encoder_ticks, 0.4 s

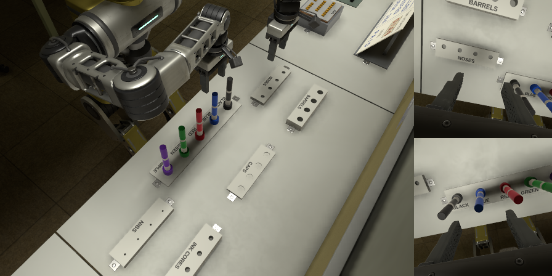R joints 108 7 -93 110 -74 83 -78, 294 49 219, 0 1 -100, -1 -100 -1, 69. L joints 117 66 -110 118 -78 89 -130, 376 277 213, 0 0 -100, 0 -100 0, 60. Torso joints 363. Base. Camera 667 -479 906, -33 43 -84, 80 60 0
3274,2124,989,3299,1207,2991,1164,69,3378,2799,791,3393,1156,3056,567,60,363,0,0,2048

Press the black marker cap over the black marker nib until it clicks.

3279,2162,989,3332,1214,2994,1158,69,3378,2800,791,3393,1155,3056,567,60,363,0,0,2048
